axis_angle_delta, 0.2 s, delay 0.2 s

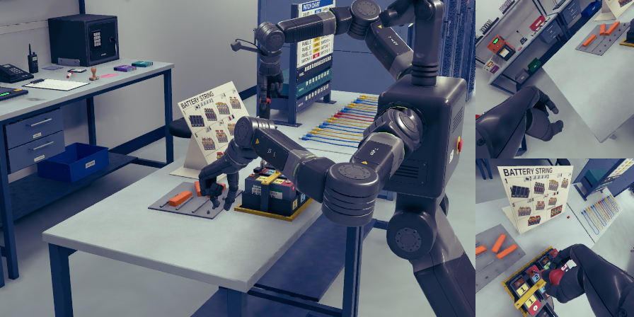R 494 -160 309, -10 29 -95, 33 -89 -31, 28, tips 15 25 124, 24 65 125, 6 70 125, -10 43 56, -22 42 51. L 366 372 201, 0 0 -100, -99 17 0, 6, tips 16 -32 124, 16 -62 126, 6 -43 74, -10 -40 66, -22 -39 59. Base. Camera -306 1658 792, 42 -85 -31, -90 -44 0

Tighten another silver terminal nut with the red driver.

right position: -0.2 -0.1 -0.1; rotation: 0.01 0.01 -1.00 52.0; gripper: 1.3; thumb: 0.1 1.3 -0.3; index: -0.1 -0.4 -0.1; middle: 0.0 -0.8 -0.2; ring: 0.0 0.0 0.0; little: 0.1 -0.1 0.1
left position: 0.0 0.0 0.0; gripper: 0.6; thumb: 0.0 0.0 0.0; index: 0.0 0.0 0.0; middle: 0.0 0.0 0.0; little: 0.0 0.0 -0.1
base: 0.0 0.0 0.0
